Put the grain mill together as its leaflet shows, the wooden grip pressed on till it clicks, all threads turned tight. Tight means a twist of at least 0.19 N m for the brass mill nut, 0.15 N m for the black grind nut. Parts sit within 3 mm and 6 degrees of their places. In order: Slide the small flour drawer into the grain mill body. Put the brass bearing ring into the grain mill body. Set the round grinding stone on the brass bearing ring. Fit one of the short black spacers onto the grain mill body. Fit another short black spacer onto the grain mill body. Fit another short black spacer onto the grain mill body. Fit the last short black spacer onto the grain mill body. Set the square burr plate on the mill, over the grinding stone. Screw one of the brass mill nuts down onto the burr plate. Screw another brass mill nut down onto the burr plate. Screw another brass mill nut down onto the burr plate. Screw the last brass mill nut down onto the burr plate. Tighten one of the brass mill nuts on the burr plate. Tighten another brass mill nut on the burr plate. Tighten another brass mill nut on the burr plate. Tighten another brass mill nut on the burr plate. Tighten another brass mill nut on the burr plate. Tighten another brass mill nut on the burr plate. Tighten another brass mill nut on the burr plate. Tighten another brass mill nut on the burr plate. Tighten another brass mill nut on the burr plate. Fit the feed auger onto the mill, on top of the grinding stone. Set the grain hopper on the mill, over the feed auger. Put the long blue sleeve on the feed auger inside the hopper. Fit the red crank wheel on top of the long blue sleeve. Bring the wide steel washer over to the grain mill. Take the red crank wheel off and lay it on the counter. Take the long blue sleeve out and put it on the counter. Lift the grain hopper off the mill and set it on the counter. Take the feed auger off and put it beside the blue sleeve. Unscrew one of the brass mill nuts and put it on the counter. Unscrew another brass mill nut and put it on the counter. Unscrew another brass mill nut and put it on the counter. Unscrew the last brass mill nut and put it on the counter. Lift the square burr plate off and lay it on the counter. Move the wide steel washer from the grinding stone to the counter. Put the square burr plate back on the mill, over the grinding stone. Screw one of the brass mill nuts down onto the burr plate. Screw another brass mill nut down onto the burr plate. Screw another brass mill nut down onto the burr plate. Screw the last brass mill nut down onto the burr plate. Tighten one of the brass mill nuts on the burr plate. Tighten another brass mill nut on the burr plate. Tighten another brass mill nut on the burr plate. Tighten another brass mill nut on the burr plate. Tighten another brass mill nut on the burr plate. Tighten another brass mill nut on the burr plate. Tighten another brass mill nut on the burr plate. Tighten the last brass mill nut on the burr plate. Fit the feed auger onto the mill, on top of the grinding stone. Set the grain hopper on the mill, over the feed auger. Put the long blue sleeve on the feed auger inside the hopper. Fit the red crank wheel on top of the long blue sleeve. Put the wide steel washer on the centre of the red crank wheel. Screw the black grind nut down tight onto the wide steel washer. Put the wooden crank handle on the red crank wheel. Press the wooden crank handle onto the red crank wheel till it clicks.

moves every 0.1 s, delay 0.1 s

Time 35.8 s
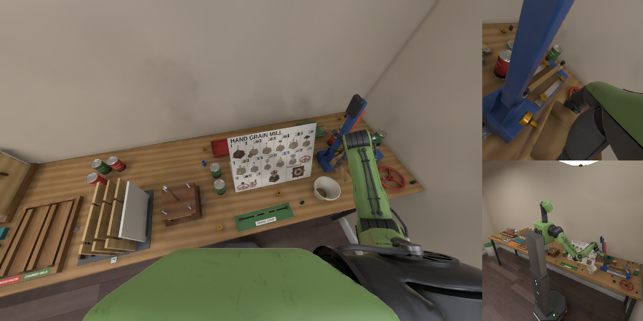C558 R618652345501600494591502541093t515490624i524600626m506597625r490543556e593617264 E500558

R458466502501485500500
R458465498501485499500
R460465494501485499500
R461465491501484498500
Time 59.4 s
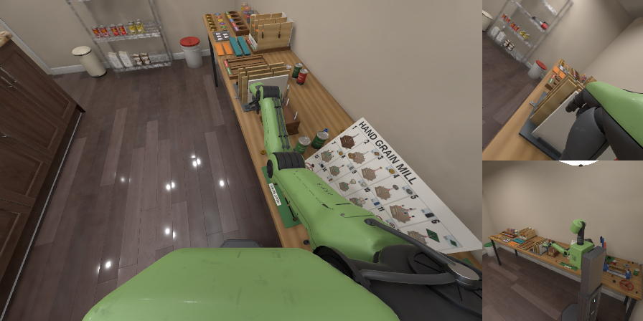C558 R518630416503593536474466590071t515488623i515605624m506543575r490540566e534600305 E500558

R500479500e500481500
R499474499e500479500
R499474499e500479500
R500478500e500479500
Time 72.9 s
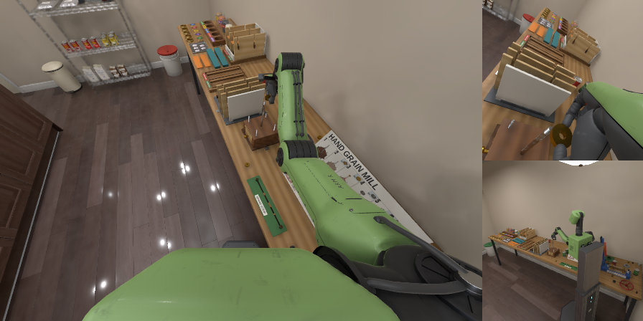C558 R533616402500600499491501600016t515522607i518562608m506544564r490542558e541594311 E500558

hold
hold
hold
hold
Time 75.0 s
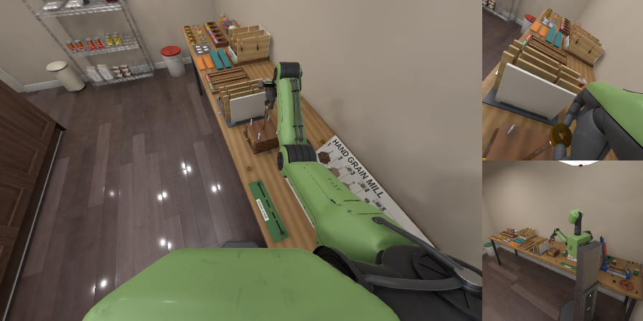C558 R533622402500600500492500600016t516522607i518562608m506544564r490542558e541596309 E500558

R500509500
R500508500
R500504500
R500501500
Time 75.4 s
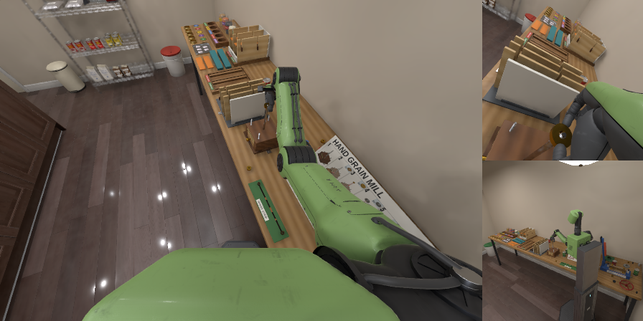C558 R533626402500600500492500600016t516522607i518562608m506544564r490542558e541597308 E500558

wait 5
R500499500
hold
hold
R500501500500504503500
R501502500500509506500
R501502499500511507500
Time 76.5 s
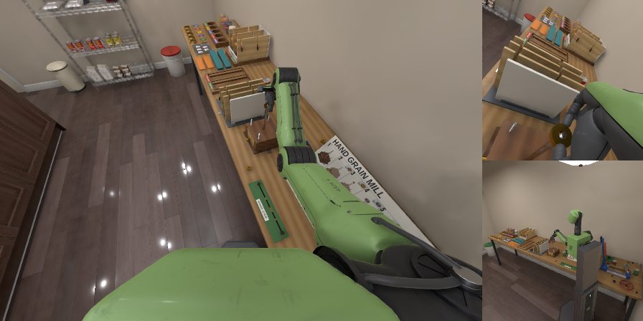C558 R533626402497600500496500600016t516522607i518562608m506544564r490542558e542598308 E500558

R501502499500510507500
R501502499500510507500
R501503499501511508500
R500502499502511508500
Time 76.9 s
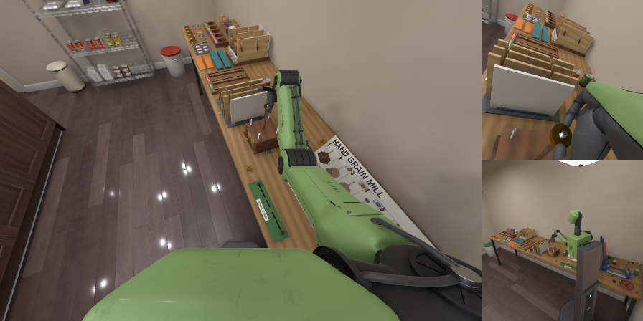C558 R533627402487599501511500599016t516522607i518562608m506544564r490542558e542600307 E500558

R500502499502510507500
R500502499501510507500
R501503499502510507500
R501504499502510508500
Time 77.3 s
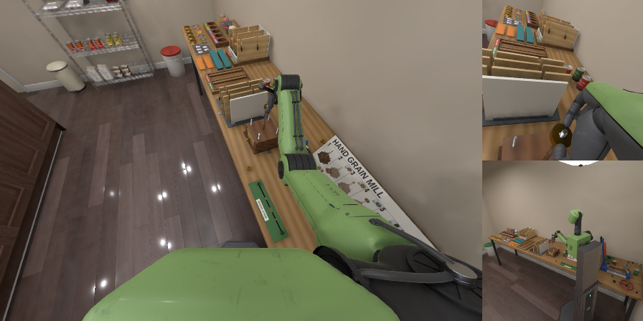C558 R533628402478597506524500597016t516522607i518563608m506544564r490542558e543602305 E500558

R501505499502510508500
R501507499503509508500
R500510499503509507500
R500515499503508507500
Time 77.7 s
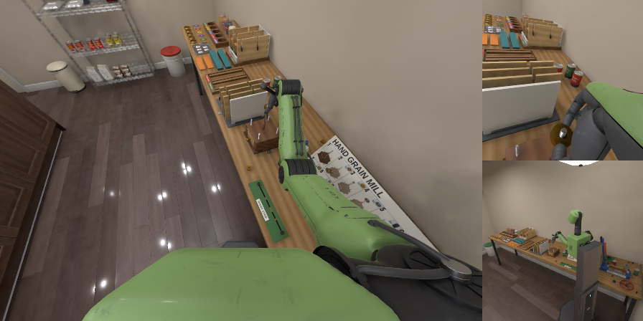C558 R533629402467593514539500592016t516522607i518563608m506544564r490542558e543607301 E500558

R500521499502506505500
R500529499
R500536499
R499539500500500500500
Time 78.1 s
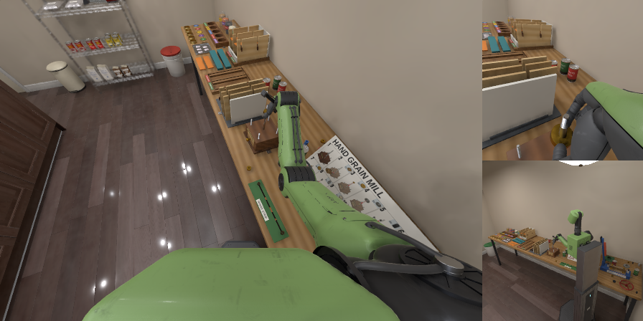C558 R533637402462591519545500589016t516523607i518563608m506544564r490542558e544610299 E500558

R499540499
R500539499
R500537499
R500531500
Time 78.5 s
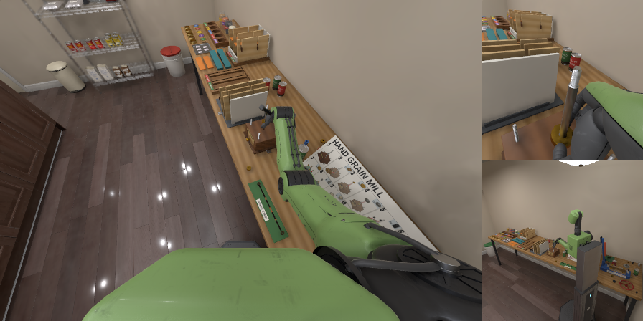C558 R533653402462591519546500589016t516523607i518563608m506544564r490542558e543612297 E500558

R500524500
R500513499
hold
hold
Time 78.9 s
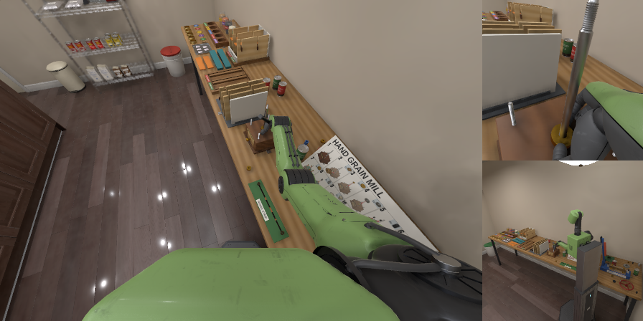C558 R533663402462591519546500589016t516523607i518563608m506544564r490542558e544611297 E500558

R500500500500500500500t499501500i500495498
R500499500t499500500i500498499
R500497500t500499500i500501500
R500494499t500498500i500502500
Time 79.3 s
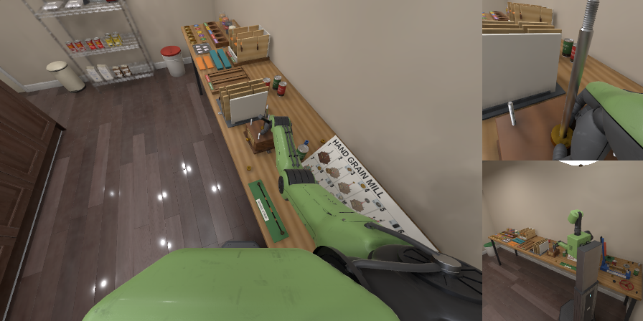C558 R533663402462591519546500589016t516522607i518563609m506544564r490542558e544611297 E500558

R500483500t500497500i500503500
R500470500t500495500i500507500m500500501r500500501
R500456500i499509499m500499505r500499504
R500449500t501500499m500500506r500499505
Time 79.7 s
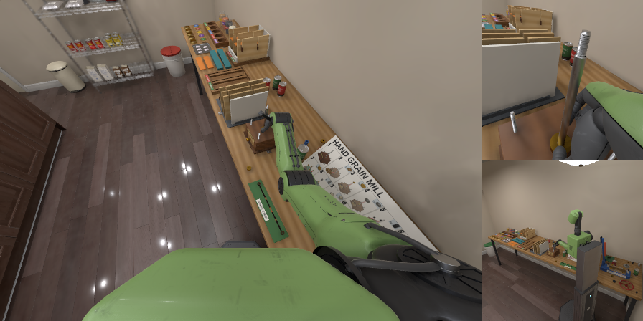C558 R533654402462591519546500589024t516518607i518569609m506544565r490542558e544612297 E500558

R500445500t501502499m500500506r500499505
R499445500m500500505r500499504
R499445500r500499503
R499445501t500501500m500500502
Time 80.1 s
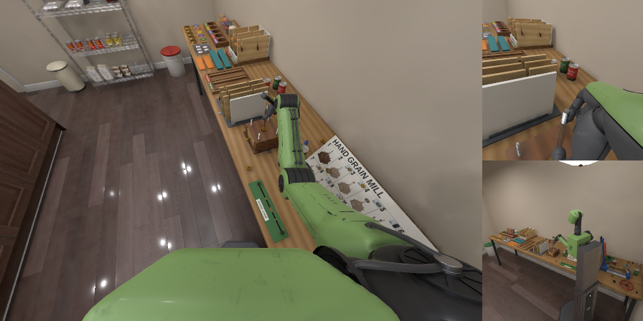C558 R533634402462591519546500589025t517519606i517574608m506544572r490541564e544610299 E500558

R499450500r500500501
R499457500
R499474500
hold
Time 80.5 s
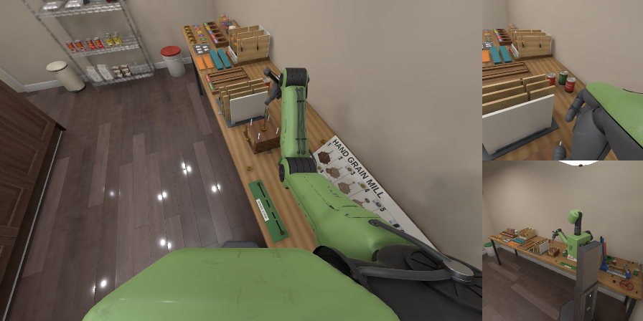C558 R533614402462591519546500589024t517520606i517574608m506544574r490540566e544603304 E500558

R500500500
hold
R500500500
Rt500498504i499503505
Rt501491513i498513514
Rt500479517i498524516
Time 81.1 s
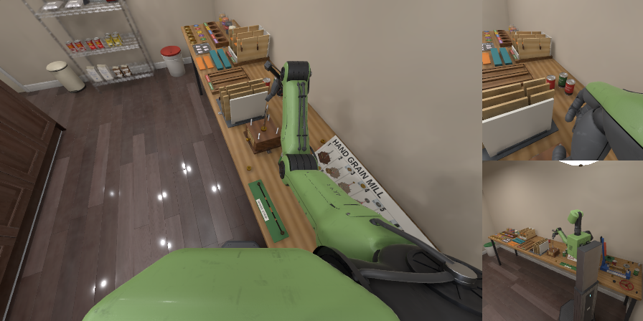C558 R533611402462591519546500589026t517519609i516576611m506544574r490540566e544602305 E500558

Rt500473512i500526509
Rt501479504i501516502
Rt498488499i501507499
Rt498495499
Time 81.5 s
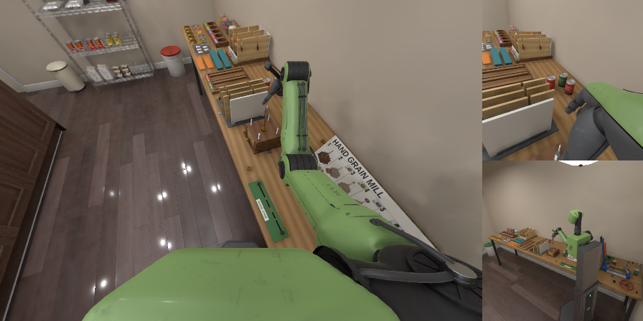C558 R533611402462591519546500589066t517493624i515604624m506544574r490540566e543602305 E500558

hold
hold
R503511486499498497500t500504501i500498500
R506522472499496495500t500516501i500490501
